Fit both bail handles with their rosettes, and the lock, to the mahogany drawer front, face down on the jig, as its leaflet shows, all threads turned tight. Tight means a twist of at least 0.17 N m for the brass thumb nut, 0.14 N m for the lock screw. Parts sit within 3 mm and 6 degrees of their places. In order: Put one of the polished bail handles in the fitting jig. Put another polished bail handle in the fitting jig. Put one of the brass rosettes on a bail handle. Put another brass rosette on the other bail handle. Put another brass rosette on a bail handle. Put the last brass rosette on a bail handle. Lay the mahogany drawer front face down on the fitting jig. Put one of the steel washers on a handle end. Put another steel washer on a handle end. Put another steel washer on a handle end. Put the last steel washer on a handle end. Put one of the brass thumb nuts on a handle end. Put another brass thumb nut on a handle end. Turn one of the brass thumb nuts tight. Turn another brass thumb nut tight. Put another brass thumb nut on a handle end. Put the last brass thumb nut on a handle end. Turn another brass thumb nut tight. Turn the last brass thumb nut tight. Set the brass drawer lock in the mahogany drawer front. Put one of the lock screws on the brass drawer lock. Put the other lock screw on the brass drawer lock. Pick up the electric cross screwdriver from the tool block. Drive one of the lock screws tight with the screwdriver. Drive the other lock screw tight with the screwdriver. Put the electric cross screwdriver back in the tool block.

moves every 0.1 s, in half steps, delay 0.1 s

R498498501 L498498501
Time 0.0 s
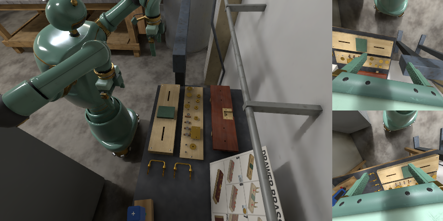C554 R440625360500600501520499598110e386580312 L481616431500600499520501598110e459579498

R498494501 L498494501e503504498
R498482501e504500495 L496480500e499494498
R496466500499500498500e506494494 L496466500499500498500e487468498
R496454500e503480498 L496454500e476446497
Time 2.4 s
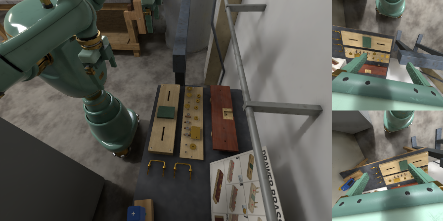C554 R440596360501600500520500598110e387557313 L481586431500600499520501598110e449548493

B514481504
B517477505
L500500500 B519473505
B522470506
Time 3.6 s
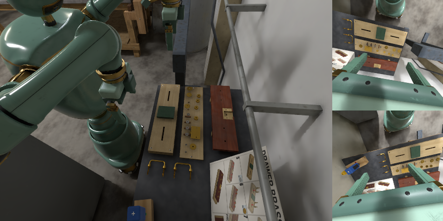C554 R464596323501600500515499599110e412557275 L501586396500600499515501599110e465548459

B512484503
B508489502
B504494501
R497498504500500500500
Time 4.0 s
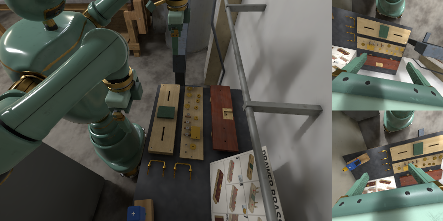C554 R468596317501600501514499599110e417557268 L505586390500600499514501599110e469548451

hold
hold
hold
hold
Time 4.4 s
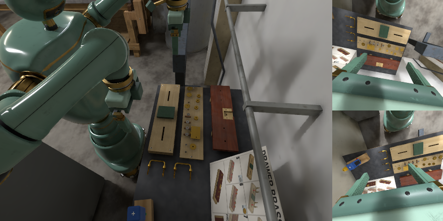C554 R468596317501600501514499599110e418557267 L505586391500600499514501599110e469548451

hold
R498500505503502501500
R498502510505504502500
R498504514507508501500
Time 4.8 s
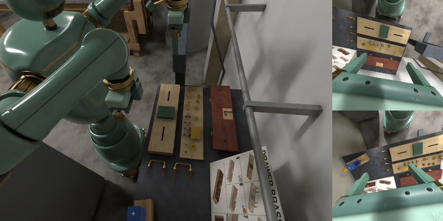C554 R468596317500600501514499599110e418558267 L505586391500600499514501599110e469548451

R498506519510510502500e502504499
R497508526515512504500e502504499
R496508533519516507500e503510496
R494508538522520509500e505512497
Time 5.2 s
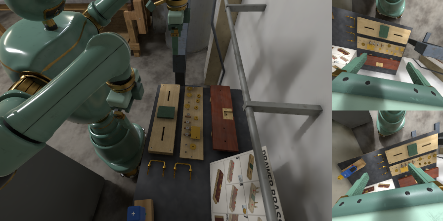C554 R468598323498599511523490597110e419559267 L505586391500600499514501599110e469548451

R493506545526524512500e505514496
R491504551528528513500e505516496
R491500555530532517500e505518496
R491494560535536523500e505518496
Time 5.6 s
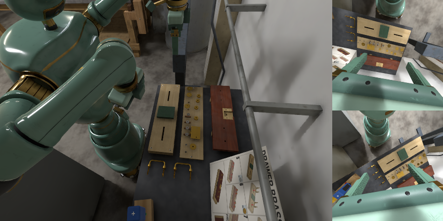C554 R466599333493595531543475587110e420561266 L505586391500600499514501599110e469548451

R491490564538540529500e506524495
R492482568539544535500e506526493
R495474569541548540500e504524494
R499464567543550548500e500526491
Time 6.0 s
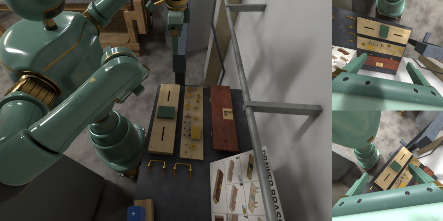C554 R465596347486580559573468560110e421566266 L505586391500600499514501599110e469548451

R503454563545552558500e504528494
R512446558545556567500
R520440552547556575500
R530436544548554583500
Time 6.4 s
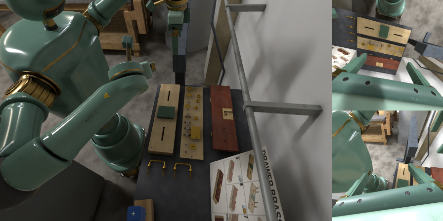C554 R467586360486549586598497518110e422571265 L505586391500600499514501599110e469548451

R542434529548552592500
R556436515550550600500
R567442501551548608500
R576452488554544614500
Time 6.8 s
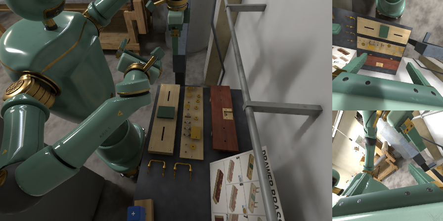C554 R476574366499514599584554494110e423577263 L505586391500600499514501599110e469548451

R587468474557540619500e497536495
R595490462558538623500e495538494
R596512450561536624500e492536493
R594532442563534623500e493534494
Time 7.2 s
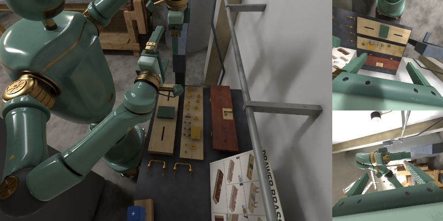C554 R497568359536483592498598518110e422584262 L505586391500600499514501599110e469548451

R590556437565532622500
R580578435566534619500
R566598433566534619500
R549614435567536617500e489524496
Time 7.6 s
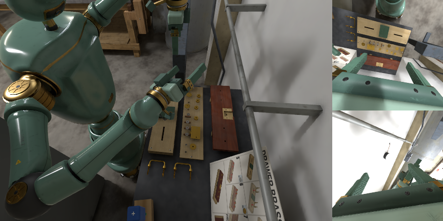C554 R514579348566488574441553561110e421590261 L505586391500600499514501599110e469548451

R531624439564538611500e489526496
R513630443561540606500e489524496
R496634449558542603500
R479630455553544599500
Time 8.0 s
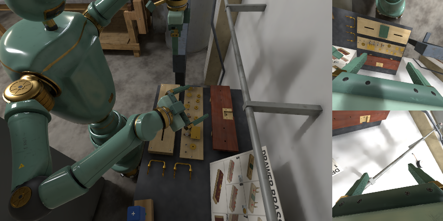C554 R521610333581525554461455580110e419595260 L505586391500600499514501599110e469549451

R462626458546546593500
R451618461539548588500
R443610465535548583500e490514498
R438598467530546577500e490514498
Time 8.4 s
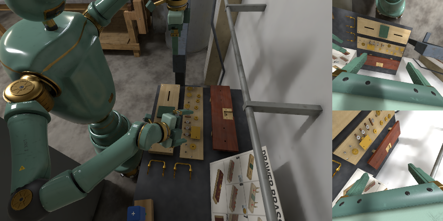C554 R512637324567561542531425559110e416598260 L505586391500600499514501599110e469549451

R434588467523544571500e493510499
R432576468515544564500e493508499
R433566470510542559500e492506497
R435556471508538554500e495504498
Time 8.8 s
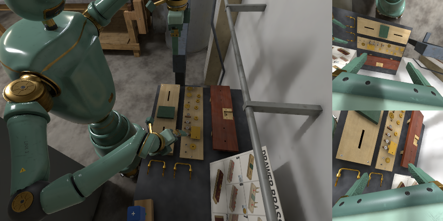C554 R498656317543583536580447527110e414601259 L505586391500600499514501599110e469548451

R438548472504536547500e496506500
R444540476500532542500
R449532477500528538500
R457524480499524531500
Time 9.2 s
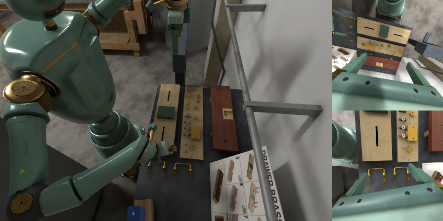C554 R485666311520593531598478502110e412602259 L505586391500600499514501599110e469548451

R463518482497520526500
R469514486496514520500
R476510491498510514500
R484506494500508509500
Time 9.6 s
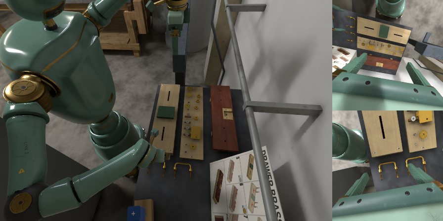C554 R477670308507596528599496488110e411601258 L505586391500600499514501599110e469548451

R492502497501504506500
hold
hold
R498524490497500499494
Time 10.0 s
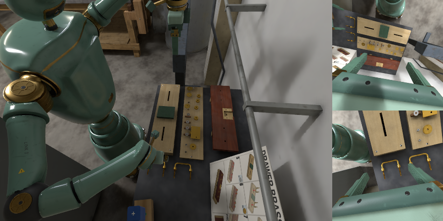C554 R476671307504596528599500485110e411601258 L505586391500600499514501599110e469548451

R496552482
R495570476
R495578471500502500500
R496580473
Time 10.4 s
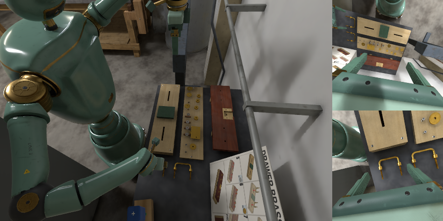C554 R475681304504596527599500485104e411605259 L505586391500600499514501599110e469548451

R498572481
R498554490
R498536496
R499518498
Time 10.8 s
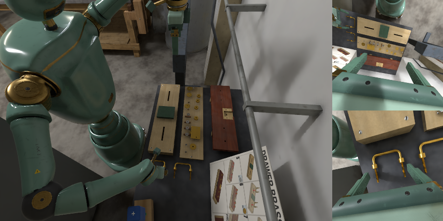C554 R475697299504596527599500484104e412611261 L505586391500600499514501599110e469548451

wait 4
R500498500500500500466
hold
hold
hold
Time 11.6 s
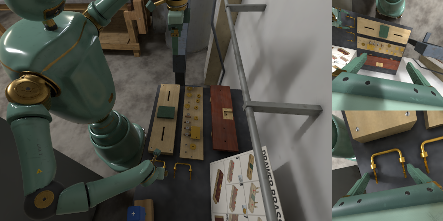C554 R475699299504596527599500484104e412612261 L505586391500600499514501599110e469548451

hold
hold
hold
hold
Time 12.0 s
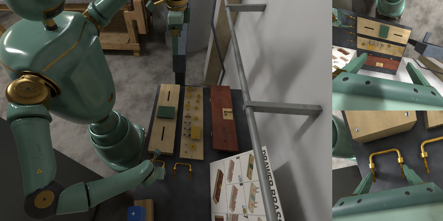C554 R475699299504596527599500484081e412612261 L505586391500600499514501599110e469548451

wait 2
R499466507
R501432515499498498500
R507414530495484485500
R512412549490472469500
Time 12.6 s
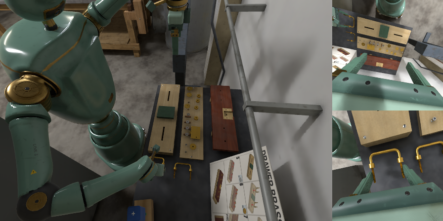C554 R475689301506596526599497487081e411609260 L505586390500600499514501599110e469548451

R516426572486464462500
R521448590483460459500
R521470601478460459500
R521482605476462458500
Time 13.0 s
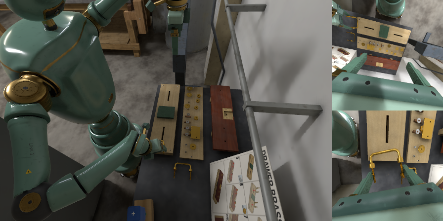C554 R479675318528594518594469516081e411606259 L505586391500600499514501599110e469548451

R520486608474462459500
R520486608470462461500
R519486606467464463500
R519488606465466464500
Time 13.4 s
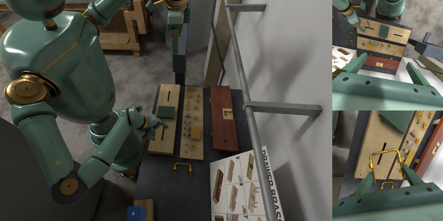C554 R484673341551586509572452550081e425615269 L505586390500600499514501599110e469548451

R520486608463468464500e556576600
R519486606460470466500e536594613
R517486605456472468500e519592624
R518486607453474467500e518570627
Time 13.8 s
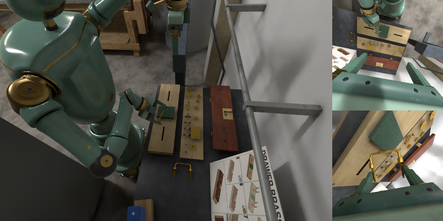C554 R489670365570572500544457578081e437630290 L505586391500600499514501599110e469549451

R518486607452476470500e527538627
R515488606449478471500e531512625
R515494606447482472500e527498627
R514502604449484476500e518490627
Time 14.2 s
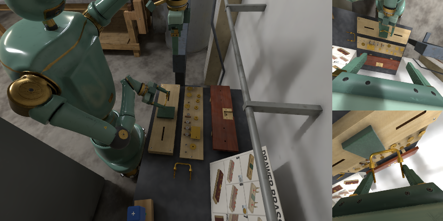C554 R493667388585552490522482596081e443640318 L505586391500600499514501599110e469548451

R512518600467490487500e508488616
R511530592e499488600
R508534569498498501500e493490574
R505528544498498501500e495490549
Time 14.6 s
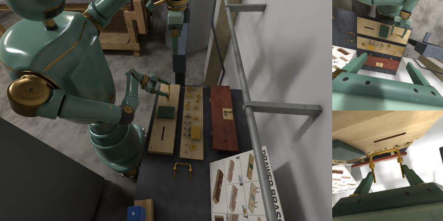C554 R496671409590541485516500599081e445638344 L505586391500600499514501599110e469549451

R503518521e498494523
hold
hold
hold
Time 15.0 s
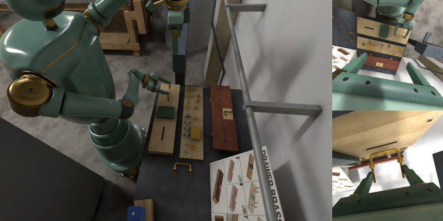C554 R496674413590541486515500599081e444636351 L505586391500600499514501599110e469548451

hold
hold
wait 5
R496506500
R494514501498500501500
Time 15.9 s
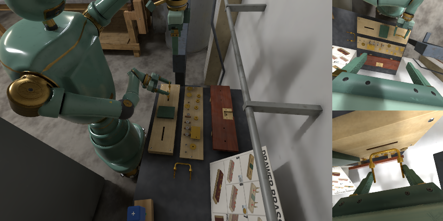C554 R496674413590542486516500599081e444636350 L505586391500600499514501599110e469548451

R496516500
R497518499
R498524501
R498526501
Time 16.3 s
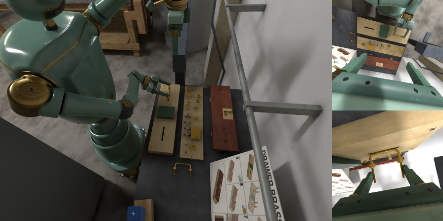C554 R496678413590542485516501599081e443638351 L505586391500600499514501599110e469548451

R498526501e488512503
R498522501501498502519e486514502
R498514501e491508500
R497504499500500500500
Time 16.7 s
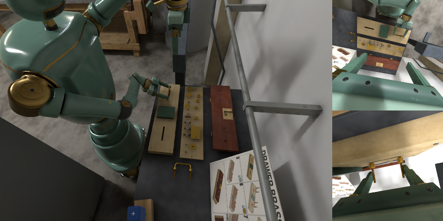C554 R496684413590542486515501599081e440640352 L505586391500600499514501599110e469548451

hold
hold
hold
hold
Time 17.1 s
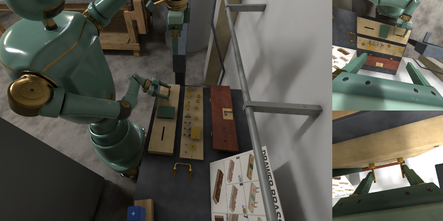C554 R496684413590542486515502599082e440640352 L505586391500600499514501599110e469548451

hold
hold
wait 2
R500464500500500500504
R501430497501500502500
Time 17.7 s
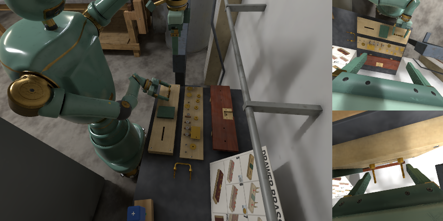C554 R496684413589542486515501599100e440640352 L505586391500600499514501599110e469548451

R503416479509502505500e522490458
R507416455518506509500e524494438
R513442425532510516500e513502412
R515474402543516521500e503508390
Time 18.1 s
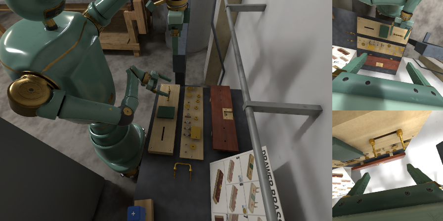C554 R496666407586549489517492598104e444639343 L505586391500600499514501599110e469549451

R515492391547520524500e493508384
R513498392546522527500e485504385
R513498392543522530500e477498391
R513500392541524531500e473492397
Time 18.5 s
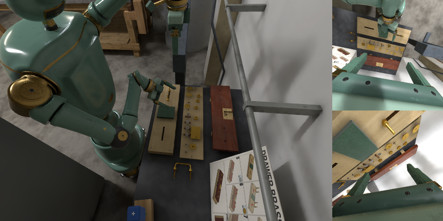C554 R499664384574567497535464587104e443640319 L505586391500600499514501599110e469549451

R512502390540528532500e471486405
R510504391538530533500e470482413
R509508394536530534500
R510516396534530535500
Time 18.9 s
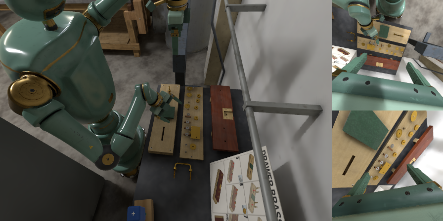C554 R502665363558581506558453567104e436637297 L505586391500600499514501599110e469548451

R510524396531532536500
R510530396529534537500
R509532398525534539500
R507532399523534540500
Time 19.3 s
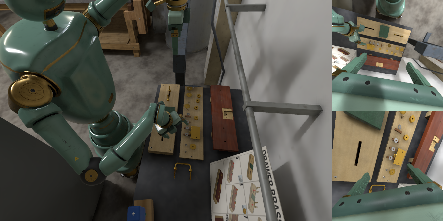C554 R504671337534592517586462534104e430633284 L505586391500600499514501599110e469548451

R507530397519536540500
R508528396515536541500
R508528401514534538500
R509526407509530533500
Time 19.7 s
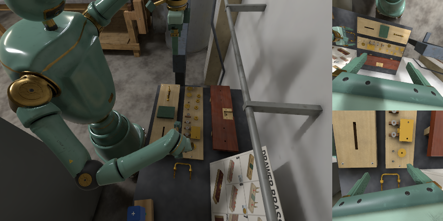C554 R506677314511596525599488505104e430628280 L505586391500600499514501599110e469548451

R507522426503518521500
R506514448
R502508472
hold
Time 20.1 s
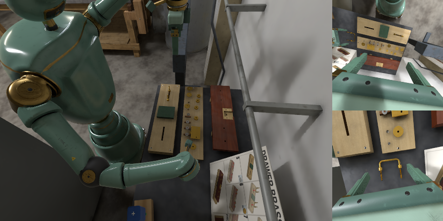C554 R508681300501596528600501493104e434625282 L505586391500600499514501599110e469548451

R500500500
R500498500500500500500
hold
hold
